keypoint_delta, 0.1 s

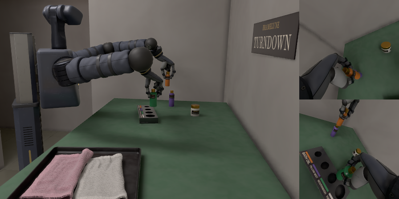R 23 275 1381, 0 100 0, 85 0 52, 33, tips 15 22 124, 24 70 126, 7 70 125, -10 42 56, -22 41 51. L 113 207 1616, 0 100 0, -96 0 -29, 21, tips 15 -28 124, 24 -64 125, 6 -65 125, -10 -43 56, -22 -42 50. Base. Camera 404, 0 21 98, 100 -1 0

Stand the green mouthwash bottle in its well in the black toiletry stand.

R481516506512499507486499494t501512498i499494499m500494498r500500500l500500500 L502500508515501505487501496t501487496i499507498m500505499r500500500l501501501 B500500500
